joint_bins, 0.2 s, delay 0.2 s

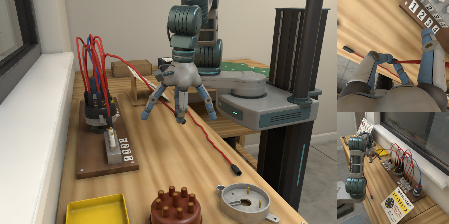R joints 31 -87 27 84 10 69 151, 468 257 977, 5 -3 -100, -25 -97 2, 9, tips 0 -13 157, 99 0 155, 0 15 157, -98 0 156. Torso joints 574. Base. Camera 755 963 1283, -32 -88 -36, -94 34 -2

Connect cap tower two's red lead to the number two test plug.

115 117 120 142 178 110 108 0 128 128 128 128 128 128 128 128 128 128 128 128 128 128 128 128
